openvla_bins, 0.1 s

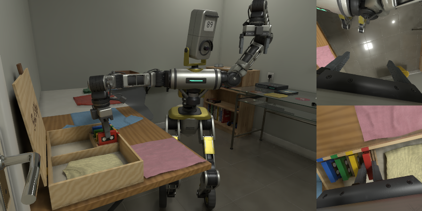R -209 115 842, 8 95 32, 47 24 -85, 16. L 475 -271 1036, -1 96 27, 100 1 -2, 110. Base. Camera 423, 1 -96 -27

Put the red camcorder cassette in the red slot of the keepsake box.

128 130 129 128 128 128 29 128 128 128 128 128 128 255 128 128 128
